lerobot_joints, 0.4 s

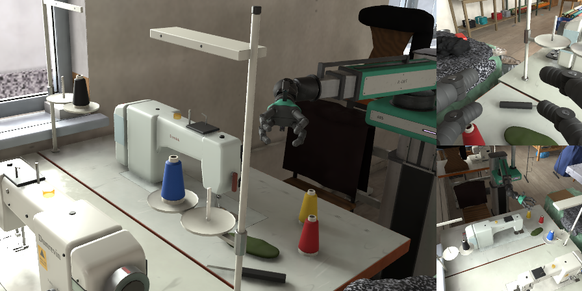R joints 13 40 64 74 -53 9, 805 25 281, 75 62 -21, 64 -77 0, 55, tips 19 -35 146, 18 36 147, -18 35 147, -18 -35 146. Torso joints 804. Camera 1787 816 735, -64 -67 -37, -73 68 4
{"j1.pos": 12.6, "j2.pos": 39.6, "j3.pos": 63.9, "j4.pos": 74.5, "j5.pos": -53.2, "j6.pos": 9.2, "grip.pos": 44, "thumb_x.pos": 18.6, "thumb_y.pos": -35.4, "thumb_z.pos": 146.5, "index_x.pos": 18.4, "index_y.pos": 35.8, "index_z.pos": 146.6, "middle_x.pos": -18.4, "middle_y.pos": 35.3, "middle_z.pos": 146.7, "ring_x.pos": -18.4, "ring_y.pos": -35.4, "ring_z.pos": 146.5, "t1.pos": 804.1}

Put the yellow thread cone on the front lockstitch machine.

{"j1.pos": 18.4, "j2.pos": 15.9, "j3.pos": 39.5, "j4.pos": 77.1, "j5.pos": -69.2, "j6.pos": 4.6, "grip.pos": 44, "thumb_x.pos": 18.6, "thumb_y.pos": -36.1, "thumb_z.pos": 146.5, "index_x.pos": 18.4, "index_y.pos": 36.1, "index_z.pos": 146.7, "middle_x.pos": -18.4, "middle_y.pos": 35.3, "middle_z.pos": 146.7, "ring_x.pos": -18.4, "ring_y.pos": -35.4, "ring_z.pos": 146.5, "t1.pos": 802.8}
